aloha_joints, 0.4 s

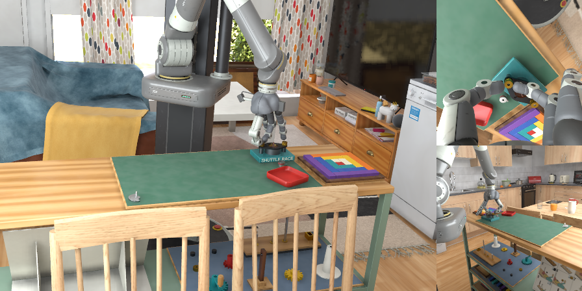R joints -42 26 20 114 -25 47 -109, 314 444 908, 0 0 -100, -97 24 0, 15, tips 0 -21 158, 30 113 167, 0 17 160, -30 106 171. Torso joints 743. Base. Camera 1933 750 1494, -90 -26 -35, -29 95 6
[-0.727, 0.462, 0.352, 1.987, -0.442, 0.827, -1.898, 0.10, 0.000, -0.021, 0.158, 0.030, 0.113, 0.167, 0.000, 0.017, 0.160, -0.030, 0.106, 0.171, 0.743, 0.000, 0.000, 0.000]

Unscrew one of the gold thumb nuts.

[-0.880, 0.442, 0.170, 1.989, -0.310, 0.808, -1.132, 0.10, 0.000, -0.020, 0.158, 0.030, 0.119, 0.162, 0.000, 0.018, 0.160, -0.030, 0.123, 0.158, 0.743, 0.000, 0.000, 0.000]
